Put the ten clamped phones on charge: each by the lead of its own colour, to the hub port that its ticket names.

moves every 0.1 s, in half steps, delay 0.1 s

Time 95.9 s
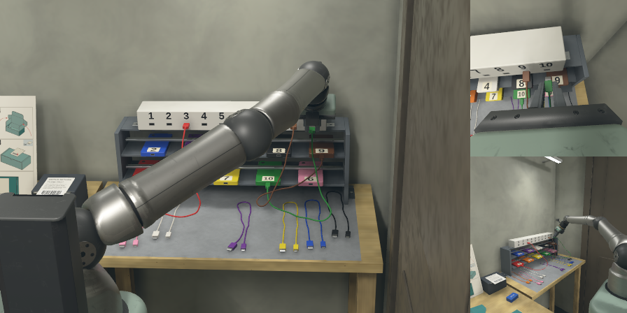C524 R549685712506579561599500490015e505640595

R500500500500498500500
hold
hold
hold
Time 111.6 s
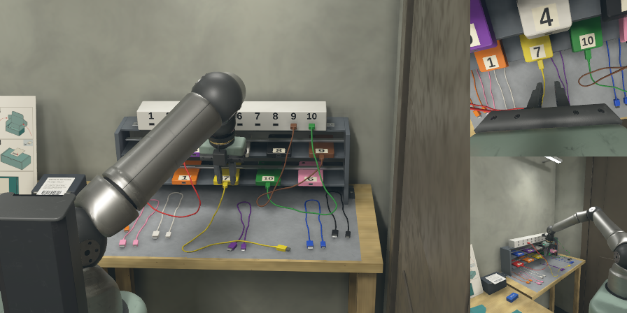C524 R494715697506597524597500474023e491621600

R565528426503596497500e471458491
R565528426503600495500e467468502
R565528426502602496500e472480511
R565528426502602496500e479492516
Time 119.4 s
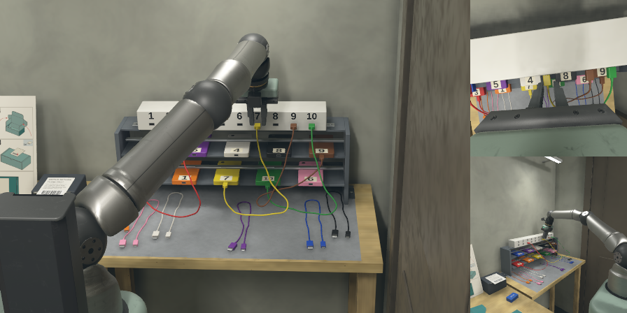C524 R514682718505594533599500484020e486631612

R542518422490574504500
R550532415488590508500
R553538412488598511500
R555540421489600512500e507500493
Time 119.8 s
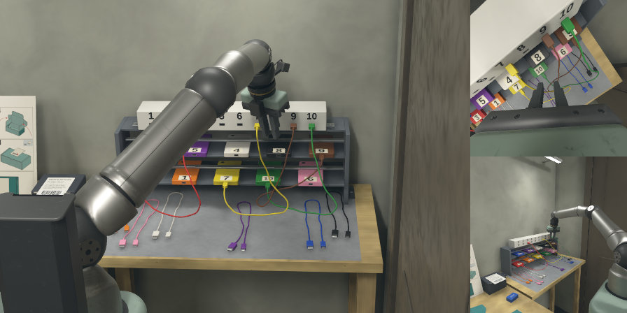C524 R524687701517597519573501432020e489621603

R556540431491600514500e513520502
R558542442495600515500e515532508
R557540449498598515500e518540511
R556540452501598516500e522542504
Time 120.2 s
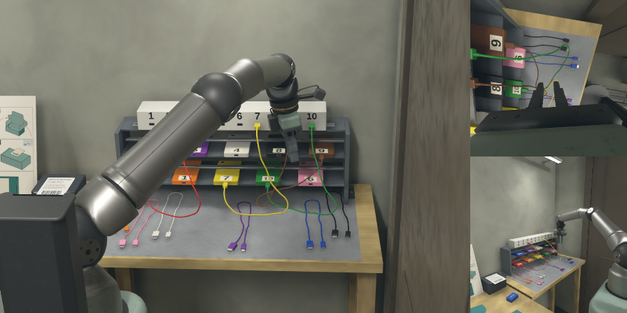C524 R536696686514599501505501400020e491624603

R558540454505600514500e528540499
R560540459506600513500e529544493
R558540466508598512500
R559542479511598509500
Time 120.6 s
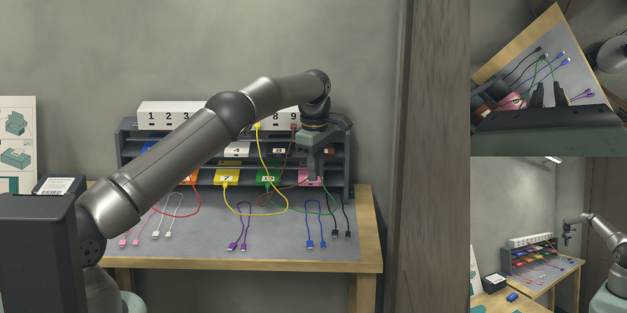C524 R549705676502600499434500424020e497633603

R560542489512598508500
R560542495515596505500
R557546497515590502500
R544556498511568501500
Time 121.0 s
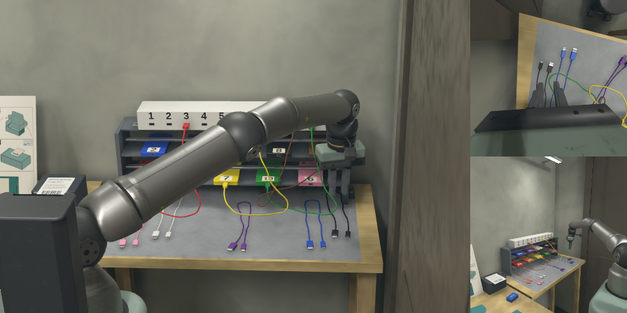C524 R562714674499600509401500489020e502644602

R528570499506544500500
R514572501501522499500
R503568500501508499500
R500548500
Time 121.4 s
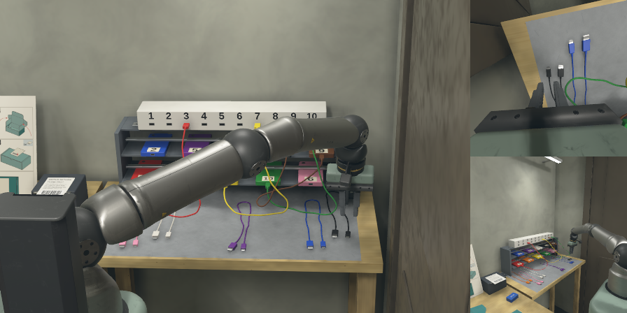C524 R568729673502599513402500518020e504653603

R501528499
hold
R499504501
hold
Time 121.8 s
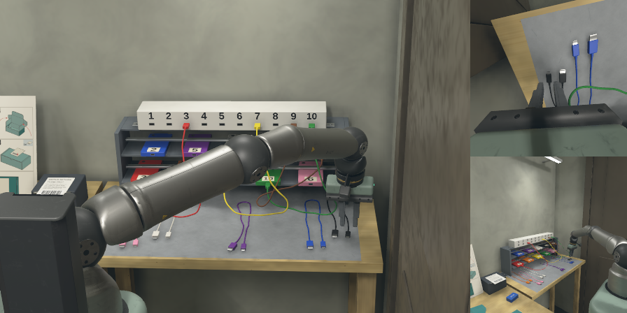C524 R568734673502599514402500518020e504656603

hold
R499514501e504512496
R499530501500502500500
R500534500
R500524500
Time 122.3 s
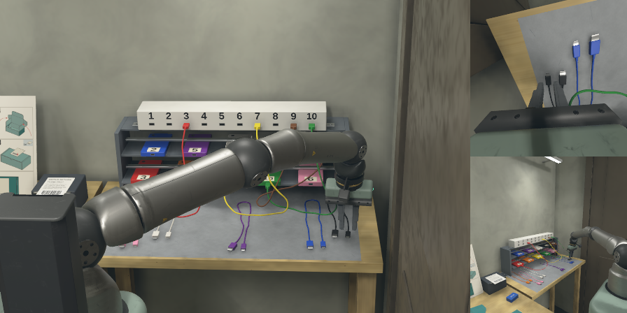C524 R568738673502599514402500519020e505659602

R500514500
R500504500500500500480
R499500501
R500500500
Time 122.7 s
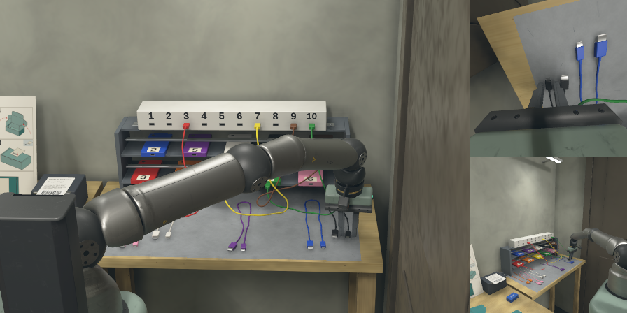C524 R567741673502599513402500519012e505661603

hold
R500498500
R497488494
R494476487
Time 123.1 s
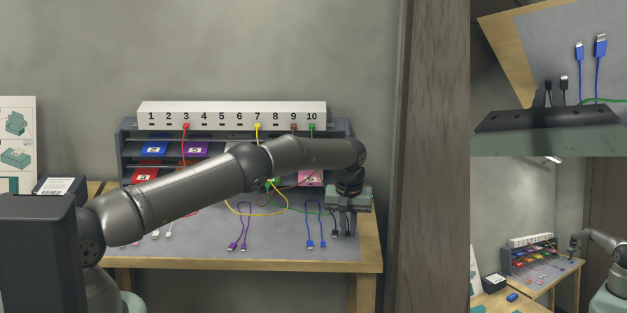C524 R567741673502599513402500519011e505661603

R489470472500502500500
R481472458500506500500
R473480443500510500500
R469494436500512500500
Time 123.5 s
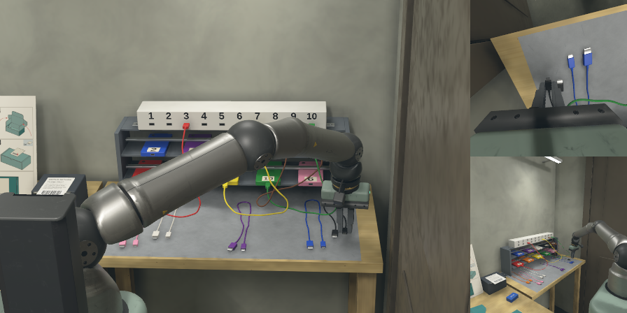C524 R564735666504599514403500522011e506646596

R472506442499510501500
R479514452499506501500e503466468
R486520470
R493526480
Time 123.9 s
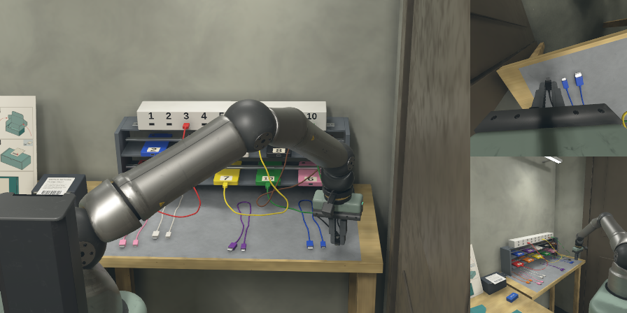C524 R559737654504599513404500529011e506632588

R495524488
R495516491500502500500
R497508494
R500502500500500500510
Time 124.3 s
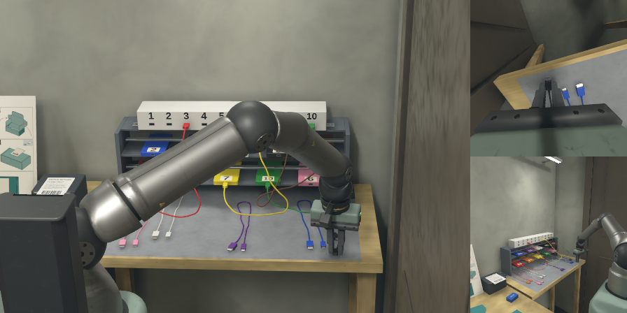C524 R557741652504599513404500529011e507632586

R501500501500500500508
hold
R500500500
R500498500
